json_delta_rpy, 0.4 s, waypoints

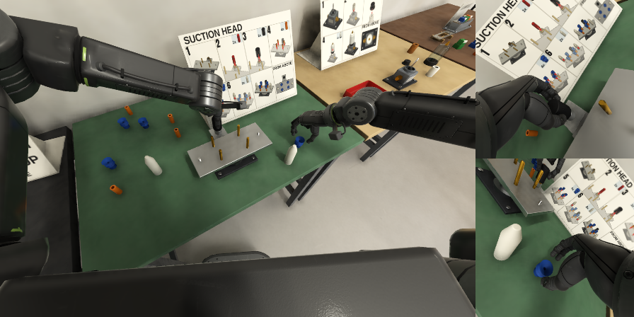R 495 -247 50, 0 0 -100, 74 68 0, 41, tips 13 12 104, 20 66 106, 5 67 105, -8 34 55, -18 33 50. L 540 31 95, 0 0 -100, -100 -6 0, 26, tips 12 -20 104, 20 -58 105, 5 -59 105, -8 -34 55, -18 -33 50. Base. Camera 124 -8 507, 54 -3 -84, -7 -100 0

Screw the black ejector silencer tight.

{"right": {"position": {"x": 0.0, "y": 1.2, "z": 0.3}, "rotation": {"roll": -0.1, "pitch": 0.0, "yaw": 0.0}, "thumb": {"thumb_x": 0.1, "thumb_y": -0.2, "thumb_z": 0.0}, "index": {"index_x": 0.0, "index_y": 0.2, "index_z": 0.0}, "middle": {"middle_x": 0.0, "middle_y": 0.1, "middle_z": 0.0}, "ring": {"ring_x": -0.1, "ring_y": -0.2, "ring_z": 0.2}, "little": {"little_x": 0.5, "little_y": 0.0, "little_z": -0.7}}, "left": {"position": {"x": 0.2, "y": 3.3, "z": -0.6}, "rotation": {"roll": 0.2, "pitch": 0.5, "yaw": -44.5}, "grip": 0.10, "thumb": {"thumb_x": 0.5, "thumb_y": -15.5, "thumb_z": -3.2}, "index": {"index_x": -0.5, "index_y": 7.2, "index_z": -1.5}, "middle": {"middle_x": 0.0, "middle_y": 7.5, "middle_z": -1.7}, "ring": {"ring_x": 0.0, "ring_y": 0.0, "ring_z": -4.0}, "little": {"little_x": 1.1, "little_y": 0.0, "little_z": -3.4}}, "base": {"forward": 0.0, "left": -0.1, "turn_left": 0.0}}
